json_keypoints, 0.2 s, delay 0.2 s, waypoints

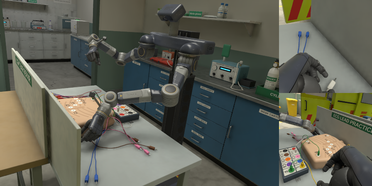R 415 -322 258, -19 50 -85, 75 63 21, 11, tips 15 28 124, 15 65 125, 7 44 74, -10 40 66, -21 39 59. L 753 229 41, 65 -29 -70, -30 -95 12, 17, tips 15 -25 125, 16 -69 125, 6 -43 74, -10 -40 66, -21 -39 60. Base. Camera 1072 1078 590, -57 -76 -33, -82 57 10
{"right": {"points": [437.7, -382.1, 359.3, 403.3, -332.2, 254.6, 426.8, -312.3, 261.1], "thumb": [15.0, 28.1, 124.0], "index": [15.0, 65.5, 125.1], "middle": [6.6, 43.7, 73.8], "ring": [-9.9, 40.0, 65.8], "little": [-21.0, 39.0, 59.4]}, "left": {"points": [675.4, 264.2, 125.6, 747.8, 211.7, 43.5, 758.6, 246.3, 39.1], "thumb": [15.2, -24.6, 124.6], "index": [15.6, -68.8, 125.1], "middle": [6.1, -43.5, 74.0], "ring": [-9.8, -40.1, 66.1], "little": [-21.3, -39.3, 59.6]}, "base": [0.0, 0.0, 0.000]}

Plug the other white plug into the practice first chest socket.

{"right": {"points": [437.7, -382.6, 359.0, 403.1, -332.8, 254.3, 426.9, -312.7, 260.8], "thumb": [14.7, 27.7, 124.0], "index": [15.4, 65.3, 125.0], "middle": [6.6, 43.7, 73.9], "ring": [-9.9, 39.9, 65.8], "little": [-20.7, 39.0, 59.4]}, "left": {"points": [678.2, 262.9, 120.4, 750.5, 210.6, 38.2, 761.3, 245.0, 33.8], "thumb": [15.4, -24.5, 124.5], "index": [15.4, -69.0, 125.0], "middle": [5.8, -43.6, 74.1], "ring": [-9.9, -39.9, 66.3], "little": [-21.2, -39.3, 59.7]}, "base": [0.1, 0.4, 0.000]}
